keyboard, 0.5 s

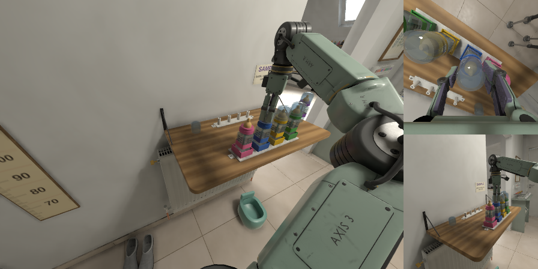R 261 235 482, 0 100 0, -56 0 -83, 53. Base. Camera 406, 0 57 82, 100 0 0

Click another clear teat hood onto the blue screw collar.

> f3 x1
